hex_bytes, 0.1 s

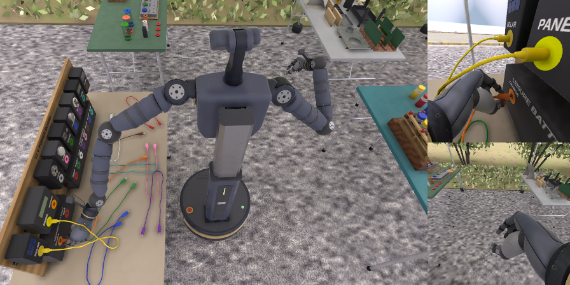R 486 941 1165, -51 85 15, 27 0 96, 13, tips 15 27 124, 16 67 126, 6 43 74, -10 40 66, -22 39 60. L -575 1204 275, -66 71 -25, -15 20 97, 2, tips 15 -34 124, 20 -57 126, 6 -45 64, -10 -42 57, -22 -41 51. Base. Camera 2057, 5 82 56, 100 -6 0

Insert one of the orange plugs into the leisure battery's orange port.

800800800800800800DD680080080080080080080080080080080080080080080080880180D81E8137E7FFF8008008007FC81A7EB8038017EF800800800800800800800800800
